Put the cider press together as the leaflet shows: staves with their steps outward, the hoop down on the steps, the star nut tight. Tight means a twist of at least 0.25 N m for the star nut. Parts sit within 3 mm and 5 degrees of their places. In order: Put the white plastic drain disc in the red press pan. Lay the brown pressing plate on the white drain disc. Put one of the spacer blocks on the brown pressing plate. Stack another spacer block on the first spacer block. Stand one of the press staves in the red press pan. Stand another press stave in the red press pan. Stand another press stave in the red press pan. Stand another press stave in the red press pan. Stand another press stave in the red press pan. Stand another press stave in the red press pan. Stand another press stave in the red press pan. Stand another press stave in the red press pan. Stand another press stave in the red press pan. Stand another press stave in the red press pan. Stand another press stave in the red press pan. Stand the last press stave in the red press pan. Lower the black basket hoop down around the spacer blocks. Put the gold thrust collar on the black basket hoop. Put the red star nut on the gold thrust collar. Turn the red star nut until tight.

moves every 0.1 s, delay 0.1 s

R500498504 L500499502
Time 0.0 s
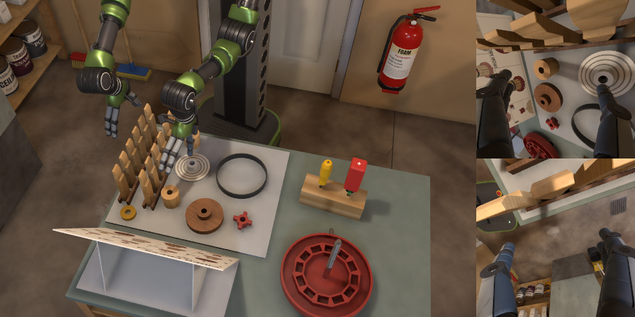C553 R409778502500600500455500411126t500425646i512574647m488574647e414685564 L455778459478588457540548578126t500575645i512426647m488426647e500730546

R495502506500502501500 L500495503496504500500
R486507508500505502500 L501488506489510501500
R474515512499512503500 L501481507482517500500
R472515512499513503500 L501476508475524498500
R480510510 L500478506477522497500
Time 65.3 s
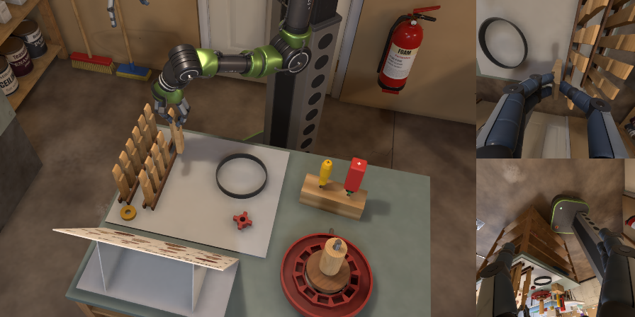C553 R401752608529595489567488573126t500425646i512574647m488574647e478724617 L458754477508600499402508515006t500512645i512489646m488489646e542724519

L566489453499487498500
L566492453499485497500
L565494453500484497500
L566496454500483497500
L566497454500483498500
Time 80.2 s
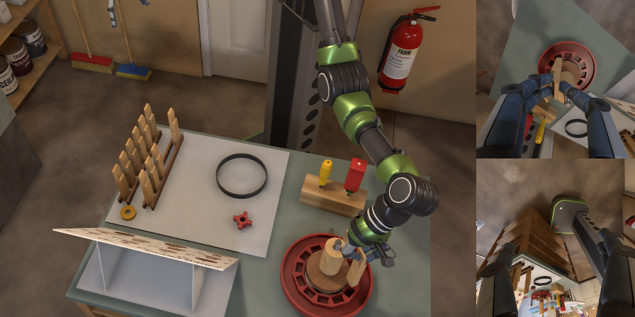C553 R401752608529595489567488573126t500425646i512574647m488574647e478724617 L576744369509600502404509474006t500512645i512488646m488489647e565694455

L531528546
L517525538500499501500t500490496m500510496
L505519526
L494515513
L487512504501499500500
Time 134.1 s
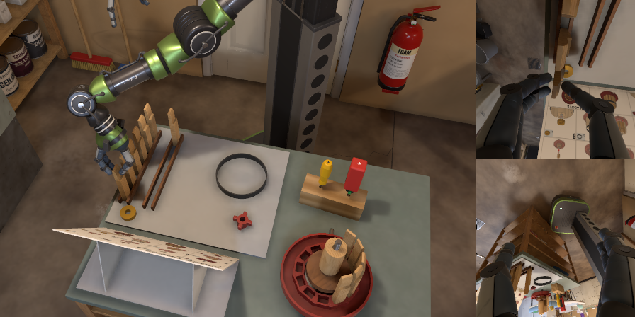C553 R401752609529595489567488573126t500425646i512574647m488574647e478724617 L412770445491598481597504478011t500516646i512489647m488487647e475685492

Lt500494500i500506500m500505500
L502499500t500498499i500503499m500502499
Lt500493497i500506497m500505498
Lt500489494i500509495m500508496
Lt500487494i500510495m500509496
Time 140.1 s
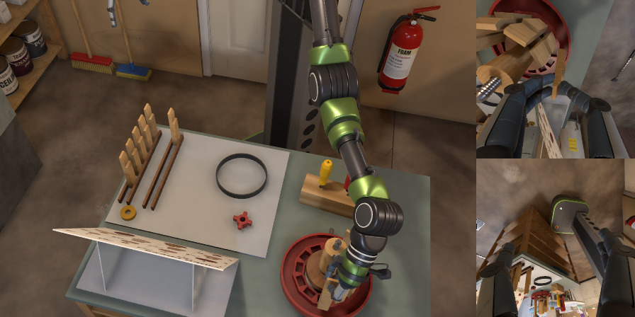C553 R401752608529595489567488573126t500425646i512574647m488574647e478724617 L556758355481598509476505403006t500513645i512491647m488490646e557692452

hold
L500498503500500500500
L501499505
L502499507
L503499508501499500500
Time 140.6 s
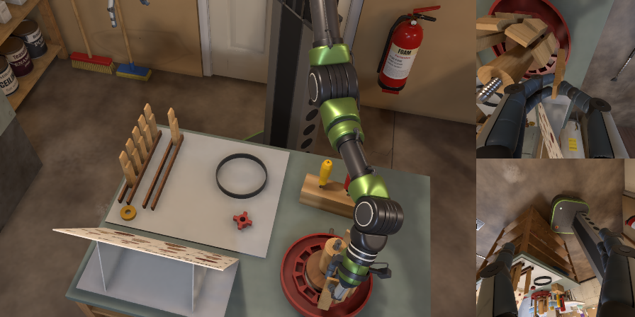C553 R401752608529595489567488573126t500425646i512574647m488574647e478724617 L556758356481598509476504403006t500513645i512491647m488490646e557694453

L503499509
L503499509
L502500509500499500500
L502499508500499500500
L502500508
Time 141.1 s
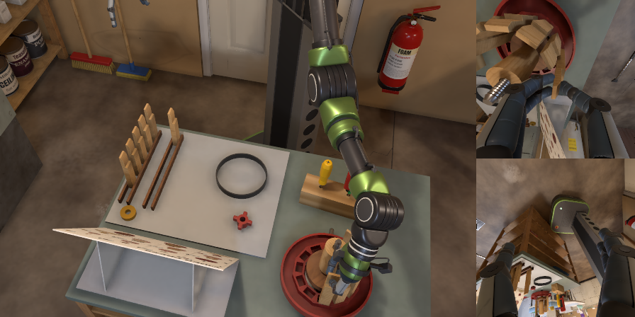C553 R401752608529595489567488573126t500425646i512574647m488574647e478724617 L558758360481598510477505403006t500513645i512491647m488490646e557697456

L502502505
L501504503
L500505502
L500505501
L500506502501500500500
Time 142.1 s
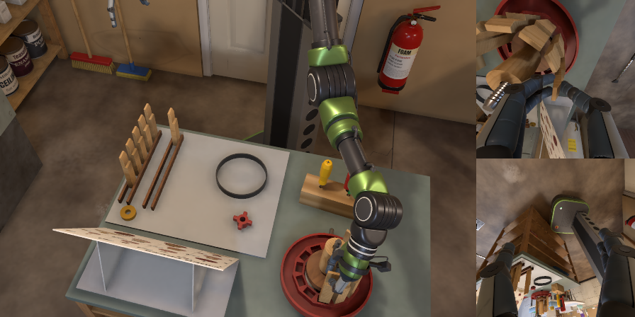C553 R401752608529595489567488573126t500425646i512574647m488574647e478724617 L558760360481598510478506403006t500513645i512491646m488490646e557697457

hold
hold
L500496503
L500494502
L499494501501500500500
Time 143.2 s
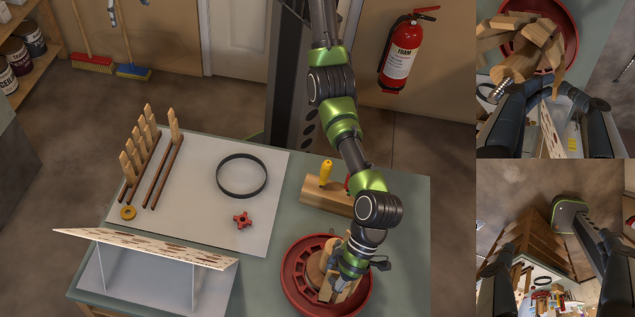C553 R401752608529595489567488573126t500425646i512574647m488574647e478724617 L557758360481598511478507403006t500513645i512491646m488490646e557697456

hold
L500498502
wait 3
L500499502499501500500
L501500502499502501500
L501501502498502501500
L501503502
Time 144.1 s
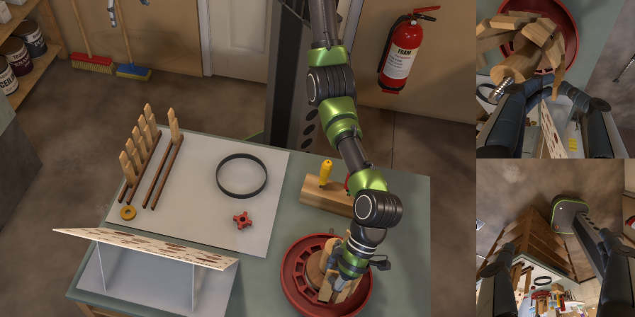C553 R401752608529595489567488573126t500425646i512574647m488574647e478724617 L557758361481598511476506403006t500513645i512491646m488490646e557697457

L501504502499501500500
L501505501
L500506501
L500506501
L500505502501500500500
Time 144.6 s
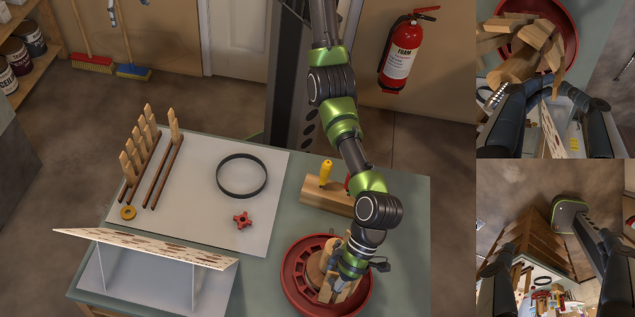C553 R401752608529595489567488573126t500425646i512574647m488574647e478724617 L557761360481598510475505403006t500513645i512491646m488490646e557697457

L500505501
L500505501502500499500
L500505501503500499500
L500505501504500499500
L501506502
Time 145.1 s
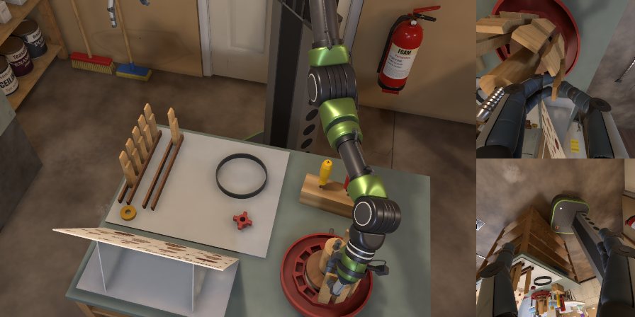C553 R401752608529595489567488573126t500425646i512574647m488574647e478724617 L557764360481597514475509403006t500513645i512491646m488490646e557695454

L501505501502500500500t500491496i500508497m500507497
Lt500497499i500503499m500502499
L500501501t500501500i500499500m500499500
L500499501t500502500i500498500m500498500
Lt500503500i500497500m500497500
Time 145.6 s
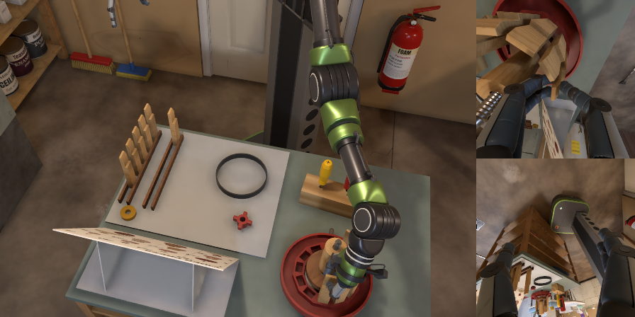C553 R401752608529595489567488573126t500425646i512574647m488574647e478724617 L557766360481597515475510404009t500515646i512489647m488488646e558693452

Lt500504500i500496500m500496500
Lt500505500i500493500m500495500
Lt500503500m500495500
hold
L501492502
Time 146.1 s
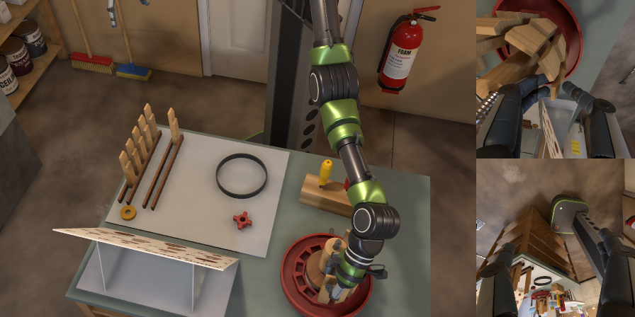C553 R401752608529595489567488573126t500425646i512574647m488574647e478724617 L557766360481597515475511404020t500520646i512483647m488483646e558693452

L500481502
L497472504500501500500
L492468507501502501500
L481469514502504502500t500502500i500497500m500497500
L468469522503507504500
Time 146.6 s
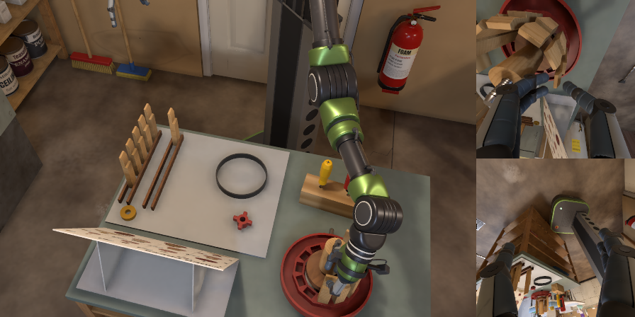C553 R401752608529595489567488573126t500425646i512574647m488574647e478724617 L555756362481597516473511404022t500520646i512481647m488481646e556696455

L456472533504510505500t500502500i500498500
L448476542505512506500
L444483550506514507500
L444489555507516508500
L446495560508517509500
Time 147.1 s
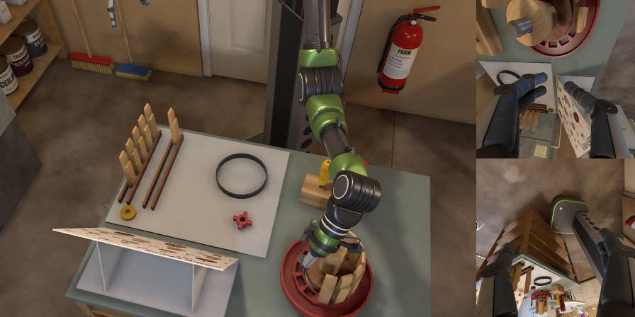C553 R401752608529595489567488573126t500425646i512574647m488574647e478724617 L533747379477594526456514411026t500522646i512479647m488479646e549705465

L449500562509519509500
L451505564510520509500
L452508565511521509500
L454509566511521509500
L455510567511522509500
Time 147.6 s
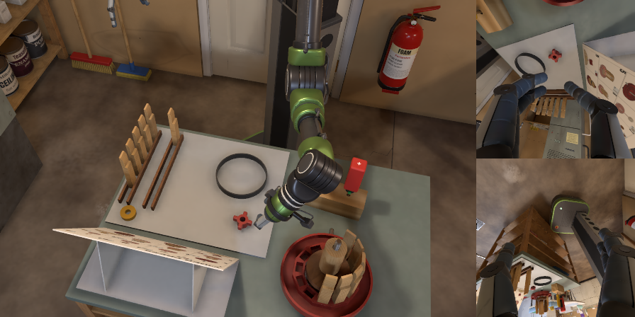C553 R401752608529595489567488573126t500425646i512574647m488574647e478724617 L512749406476586545431518429026t500522646i512479647m488479646e543713478

L456510567511522509500
L456510567511523508500
L456509567511523508500
L455508567512523508500
L454505566512523508500
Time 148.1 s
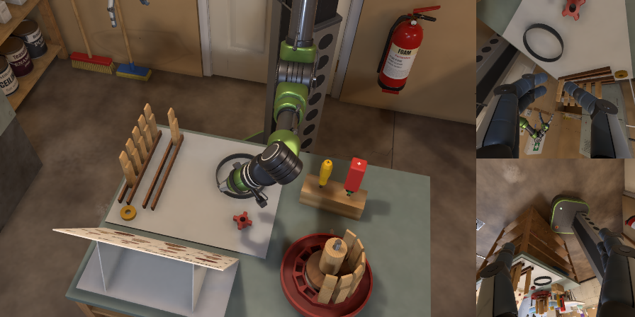C553 R401752608529595489567488573126t500425646i512574647m488574647e478724617 L494752434485576564411518459026t500522646i512479647m488479646e538718489

L453503566512523508500
L453501565512523507500
L452499565511522506500
L452498564511521506500
L452499565511520506500
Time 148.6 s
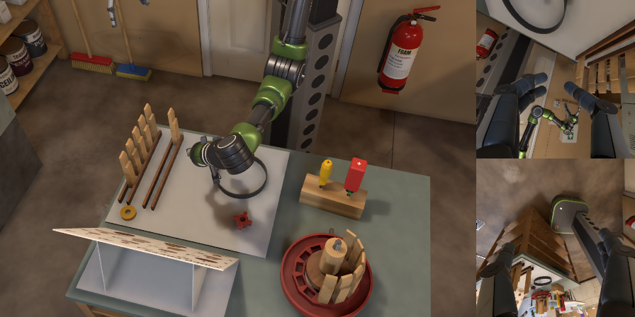C553 R401752608529595489567488573126t500425646i512574647m488574647e478724617 L476753459501565576401514490026t500522646i512479647m488479646e531719495

L452501564511519505500
L452504564510518504500
L453508563509516504500
L456514561508514504500
L463518553507511503500
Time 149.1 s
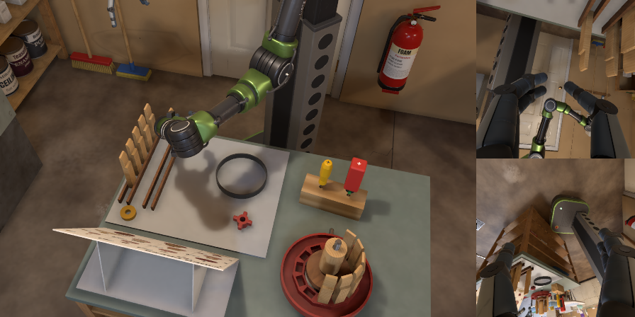C553 R401752608529595489567488573126t500425646i512574647m488574647e478724617 L454755488521553582402506521026t500522646i512479647m488479646e522718499

L472521541505509502500
L482522527503506502500
L491523515
L497518506
L500511502
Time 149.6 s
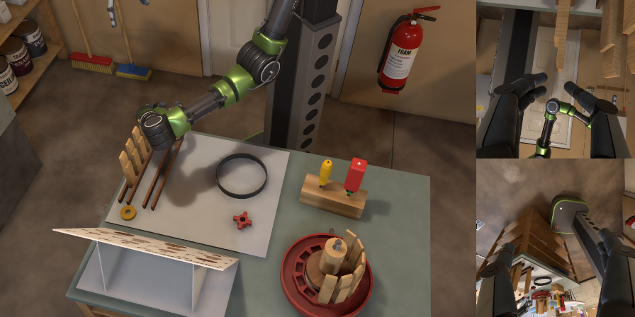C553 R401752608529595489567488573126t500425646i512574647m488574647e478724617 L446763499528550582405503530026t500522646i512479647m488479646e515716499

hold
hold
L501500500500500500500
hold
L501499500
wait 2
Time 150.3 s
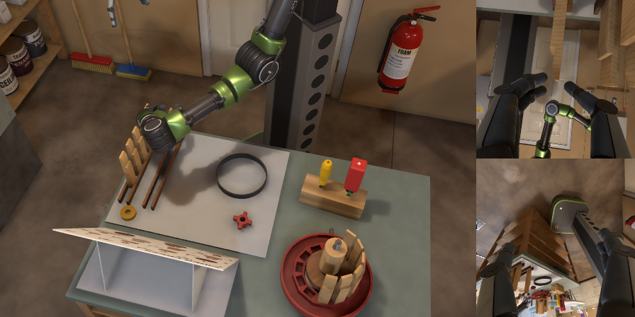C553 R401752608529595489567488573126t500425646i512574647m488574647e478724617 L446765499527550582405503530026t500522646i512479647m488479646e515716499

L502500500
L502500499
hold
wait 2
L501506500
L501513499
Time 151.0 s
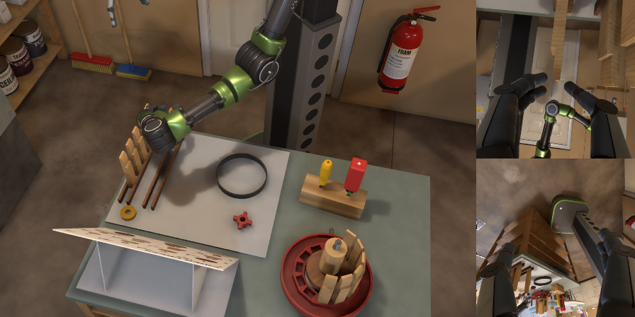C553 R401752608529595489567488573126t500425646i512574647m488574647e478724617 L446765499527550582405503530026t500522646i512479647m488479646e515716498

L502518499
L502518499t500496500i500505500m500504500
L501514499500500500500t500495500i500506500
L501510500t500495500i500506500m500504500
L501505500t500495500i500506500m500504500
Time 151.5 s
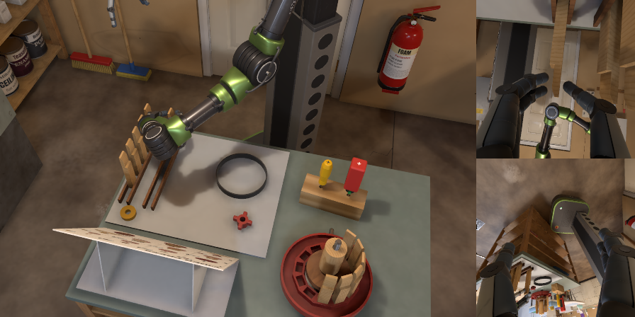C553 R401752608529595489567488573126t500425646i512574647m488574647e478724617 L446772499527549583405503530019t500518646i512483647m488482646e513715497

Lt500495500i500506500m500504500
Lt500495500i500506500m500504500
Lt500495500i500506499m500504500
Lt500500499i500501499m500504500
Lt500500499m500504500
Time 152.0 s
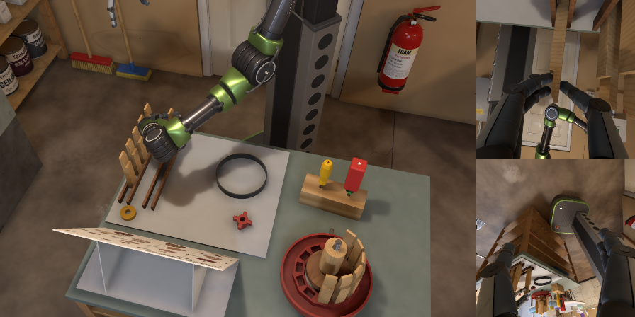C553 R401752608529595489567488573126t500425646i512574647m488574647e478724617 L446773499527550582405503530008t500513646i512489648m488487646e513714496

Lm500505500
Lt500495499i500504499m500501500
L501493501t500490497i500507498m500503498
L501482501t500486494i500510496m500506496
L502474499499500501500t500487495i500511496m500508496
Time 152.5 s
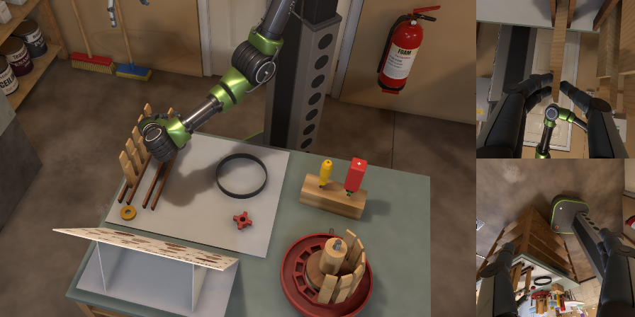C553 R401752608529595489567488573126t500425646i512574647m488574647e478724617 L446772499527549582405503530007t500513645i512489647m488488647e513715497

L502473495497501502500t500489495
L503478485493501504500
L506483472488503507500
L511489458482505510500
L517493446475509513500
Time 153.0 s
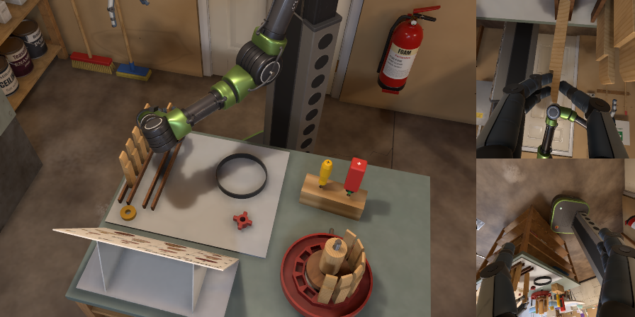C553 R401752608529595489567488573126t500425646i512574647m488574647e478724617 L448763490525562574405500532006t500512645i512489647m488488646e517716498

L524496440469513514500
L529498440466517514500
L533500444465520513500
L535501448465523511500
L536502451465525508500
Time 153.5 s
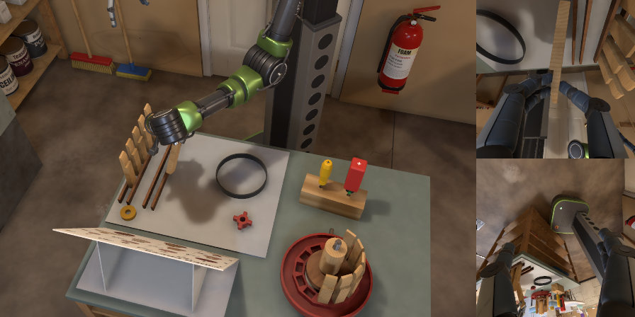C553 R401752608529595489567488573126t500425646i512574647m488574647e478724617 L458763467522590537414501551006t500512645i512489647m488488646e523719499

L536502454465527505500
L537503456466528503500
L538503458467530500500
L538503459468531498500
L538502461469532495500
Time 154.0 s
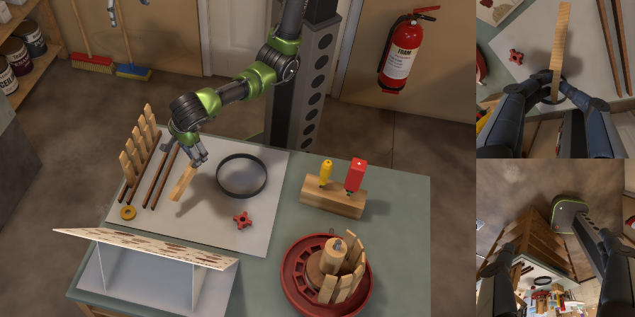C553 R401752608529595489567488573126t500425646i512574647m488574647e478724617 L473764446519596480439527574006t500512645i512489647m488488646e532722507

L538502462470532493500
L538502463471532490500
L537501464472533488500
L537500464473533485500
L537499465474533483500
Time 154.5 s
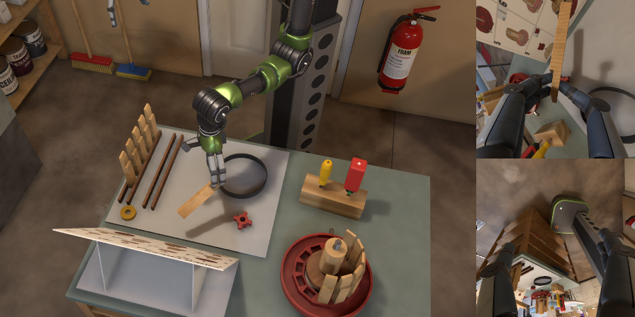C553 R401752608529595489567488573126t500425646i512574647m488574647e478724617 L488765429509577436481564574006t500512645i512489647m488488646e543724518

L537499466475533481500
L537498466476533478500
L537496467478532476500
L536495467480531474500
L536494467481530472500
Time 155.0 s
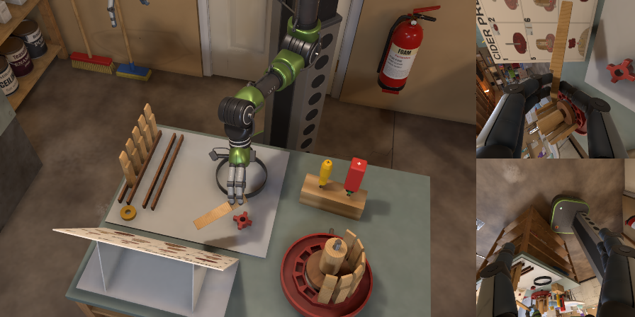C553 R401752608529595489567488573126t500425646i512574647m488574647e478724617 L503763413490550414533583545006t500512645i512489647m488488646e549724527

L537494467483529469500
L537493467484528467500
L538492467486526466500
L539491467488525464500
L541490467491523463500
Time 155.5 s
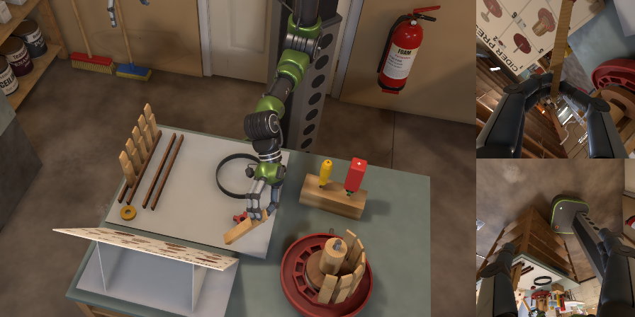C553 R401752608529595489567488573126t500425646i512574647m488574647e478724617 L520759397472538412581559500006t500512645i512489647m488488646e548724528

L543491466493521461500
L544494469494519462500
L544498474496516464500
L540504481498511471500
L534509488499506482500t500490496i500511495m500509496
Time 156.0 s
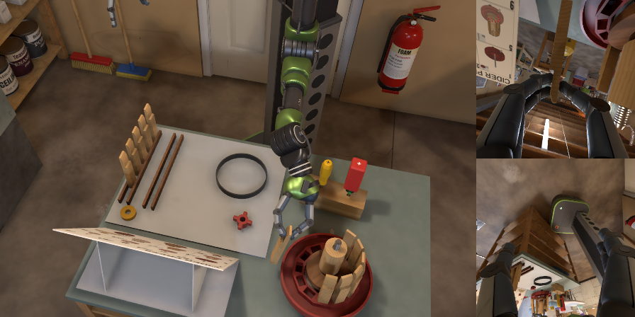C553 R401752608529595489567488573126t500425646i512574647m488574647e478724617 L536757386470547417595514474006t500512645i512489647m488488646e546724522

L525509493
hold
hold
hold
hold
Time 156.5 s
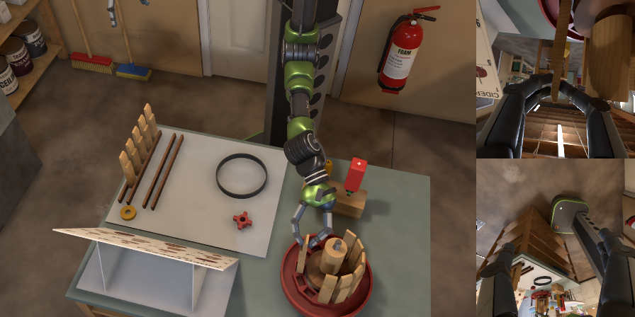C553 R401752608529595489567488573126t500425646i512574647m488574647e478724617 L543760383473549417595503470006t500512645i512490647m488489646e546724520

hold
hold
L502500501501500501500
L503501501504500503500
L503502501505500503500
L502504501
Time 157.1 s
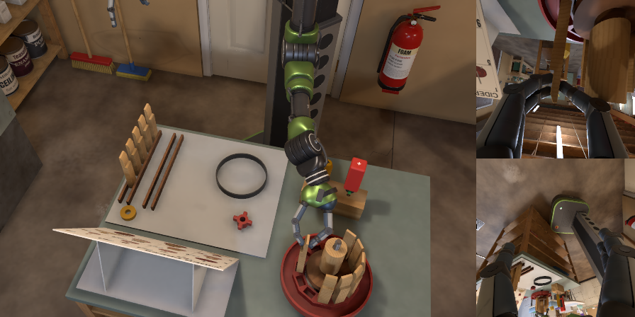C553 R401752608529595489567488573126t500425646i512574647m488574647e478724617 L544761383471552419595507470006t500512645i512489647m488489646e546724520

L501505501
L501506501
L501506501
L501506501
L501506501
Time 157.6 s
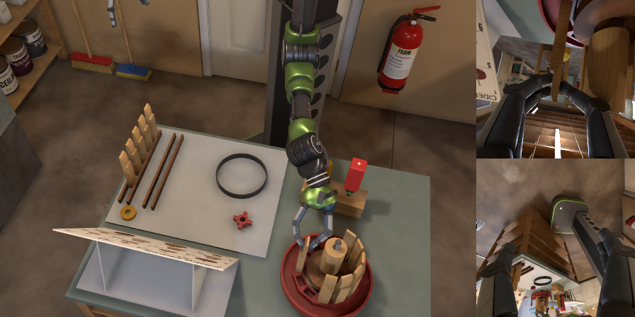C553 R401752608529595489567488573126t500425646i512574647m488574647e478724617 L544763383471552420595507470006t500512645i512490647m488489646e546724519

L501506501
L501506501
L501506501
L501506501
L501507501
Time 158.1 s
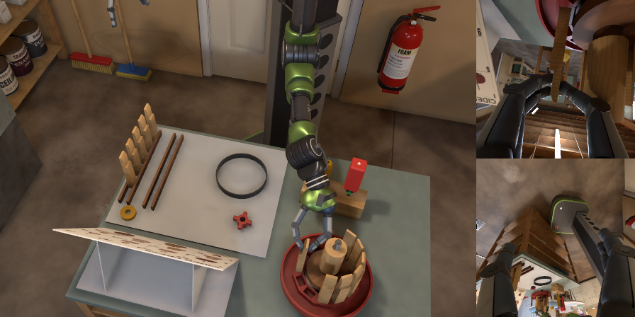C553 R401752608529595489567488573126t500425646i512574647m488574647e478724617 L544766383471552420595507470006t500512645i512490647m488489646e546724519

L501505501t500495499i500506498m500505499
L500503501t500499500i500501500m500501500
Lt500501500i500498500m500498500
L500500501t500502500i500497500m500497500
Lt500504499i500496499m500496499
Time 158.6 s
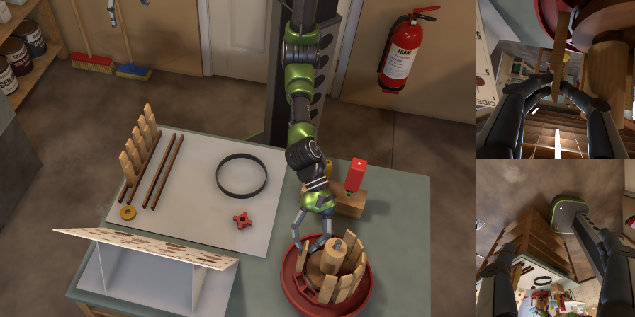C553 R401752608529595489567488573126t500425646i512574647m488574647e478724617 L544768383471552420595507471010t500514646i512487647m488487646e546724519

Lt500506500i500493500m500495500
Lt500504500i500495500
hold
L501497501t500501500
L500487501500499501500
